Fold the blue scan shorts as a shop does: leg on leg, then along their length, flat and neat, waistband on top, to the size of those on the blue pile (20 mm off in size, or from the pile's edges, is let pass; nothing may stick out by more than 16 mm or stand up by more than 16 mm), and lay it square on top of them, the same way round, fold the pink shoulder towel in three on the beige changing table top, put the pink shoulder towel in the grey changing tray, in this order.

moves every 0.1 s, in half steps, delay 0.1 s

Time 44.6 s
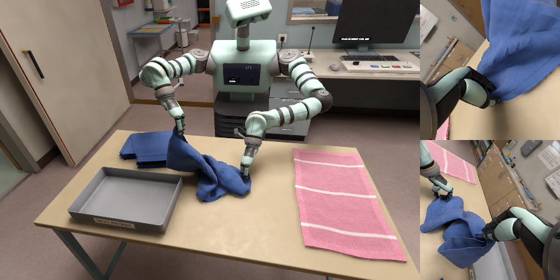C537 R470606410500600500548500412000t511537605i519545606m503552604e433589493 L527658406498600495532505594010t513474605i518450606m504452605e606609456

Lt500492499i500509498m500506499
Lt500492499i500508498m500506500
Lt500497499i500503499
L501502504
Lt502478492i498514494m500507495
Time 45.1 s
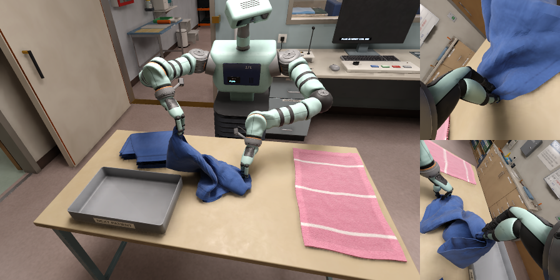C537 R470606410500600500548500412000t511537605i519545606m503552604e433589493 L527658406498600495532505594002t513471606i518456606m504456607e606609456

Lt504462481i497523488m501512492
L503500501t507453469i497529481m501516489
Lm502516490
hold
L501502504t507455470
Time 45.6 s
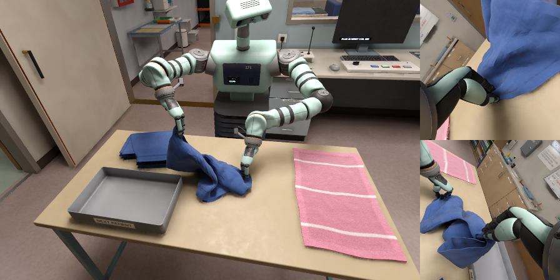C537 R470606410500600500548500412000t511537605i519545606m503552604e433589493 L527658406498600495532505594000t512470605i518458605m503457606e606608456

hold
Lt507455470
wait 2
L503496501
R503494503 L503488501500502500500
R504490505497502499500 L505476502
R506488506495502498500 L507462502500504500500
R507486508495504498500 L510448503500506500500
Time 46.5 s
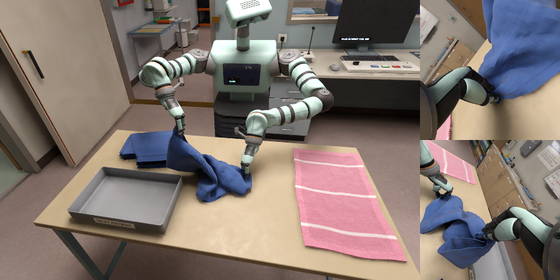C537 R470606410501600500548499412000t511537605i519545606m503552604e433589493 L528656406498600495533505594000t513470605i518458605m503457606e607607456

R510482509495506498500e497492503 L511438502
R512480511495506498500e496490506 L514430504498504501500
R513480512495508498500 L518426504496506501500
R513480512493508498500 L518424504496504501500
R515478514492508496500 L519424506496504501500
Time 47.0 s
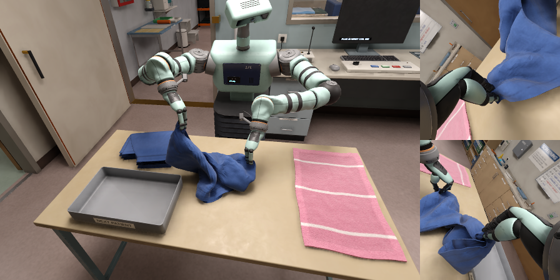C537 R473602411503600495543494410000t511537605i519545606m503552604e430587495 L531639406498600494538507592000t513470605i518458605m503457606e612598456

R514478516494510496500 L520424508497504503500
R514478516495508498500 L520424508497504503500
R516476516493508498500 L519424506496504501500
R515474518493508498500 L518424504496504501500
R513470519493508498500 L516424503496506501500
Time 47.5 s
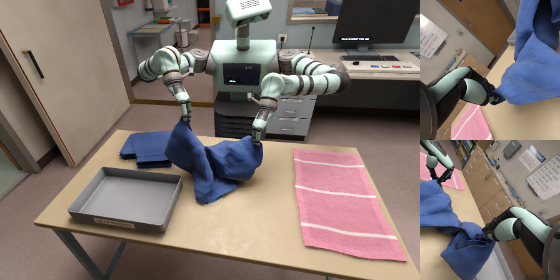C537 R477596415505599488535487407000t510537605i519545606m503552604e428585498 L536619407495599490541511591000t513470605i518458605m503457606e618588457

R515468518493510498500i494467479 L511424502496506501500i496530481
R514468521492512496500 L510424503492504503500
R512464521490512497500 L509422501489504506500
R514456521489514498500 L506424500487506506500
R514452523487516498500 L506422500487506506500
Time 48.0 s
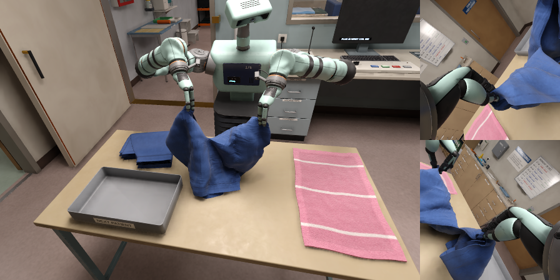C537 R480588419505598480525479405000t510537605i519544606m503552604e426580500 L539598407492598484545518588000t513470605i518458605m503457606e621580459

R514448523487514498500 L509424501488506508500
R512446523487514500500 L507424502488506508500
R512442523487516500500 L506422500487506506500
R512438523489514498500 L504424501487506506500
R512438523489514498500t512539473i496476483 L503428503487504506500
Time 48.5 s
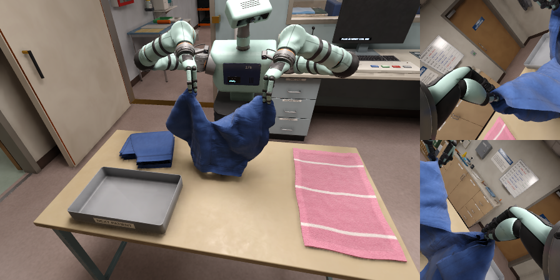C537 R484574424502594467510467406000t507541603i518536603m503553604e427573502 L541577406484595474548531582000t513470605i518458605m503457606e622574461

R512442521489514500500t511532476i498485488m502484493 L503434501487504506500
R510452518491510499500t511528479 L503446501489504506500
R507462514493508498500 L503458501493504505500
R504472511496506499500 L501470502495502504500
R503482508 L499480503
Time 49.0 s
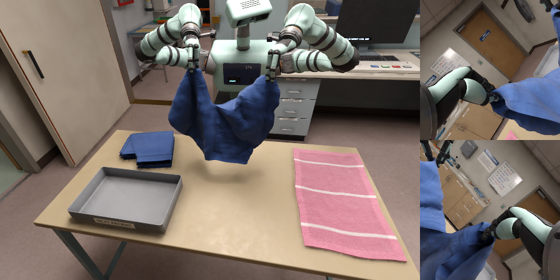C537 R486561429500591459499459409000t508551599i516528599m503558606e429564503 L541561406478591466550541576000t513470605i518458606m503457606e621569462

R501490504498500501500
hold
L501496504
hold
Ri498486489
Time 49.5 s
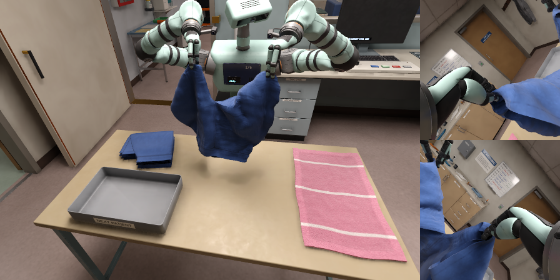C537 R487559429500591458499458409000t508551599i516528599m503558606e430563503 L541559406477591465549542576000t513470605i518458606m503457606e621569462

hold
hold
hold
hold
L499498504
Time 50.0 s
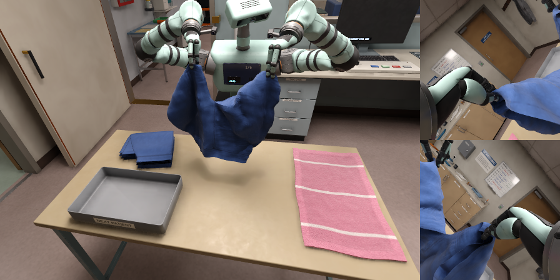C537 R487559429500591458499458409000t508551599i516528599m503558606e430563503 L541559406477591465549542576000t513470605i518458606m503457606e621569462

hold
hold
hold
hold
hold
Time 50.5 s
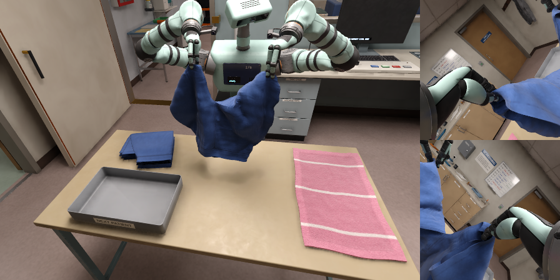C537 R487559429500591458499458409000t508551599i516528599m503558606e430563503 L541559406477591465549542576000t513470605i518458606m503457606e621569462

hold
hold
hold
hold
hold
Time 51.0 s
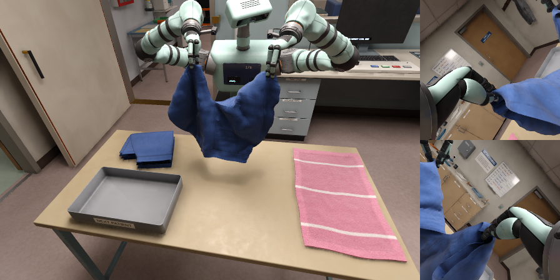C537 R487559429500591458499458409000t508551599i516528599m503558606e430563503 L541559406477591465549542576000t513470605i518458606m503457606e621569462

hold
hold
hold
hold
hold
